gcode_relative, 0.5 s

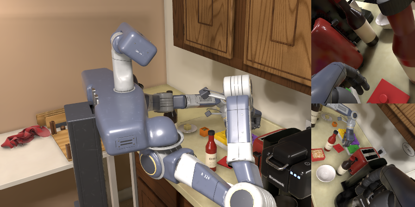R 349 -179 416, 0 0 -100, 69 72 0, 22, tips 15 29 124, 24 65 125, 6 66 125, -10 40 66, -21 39 59. L 580 281 77, -1 0 -100, -11 99 0, 22, tips 15 -28 124, 24 -65 125, 6 -65 125, -10 -40 66, -22 -39 59. Base. Camera -173 -1075 971, 25 89 -39, 96 -29 -5

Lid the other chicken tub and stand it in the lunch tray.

T1 G91 G1 X0.0 Y0.0 Z0.0 A0.0 B0.0 C0.0 S21.9
T2 G91 G1 X-16.4 Y2.2 Z-12.9 A0.0 B-0.4 C-3.7 S21.5
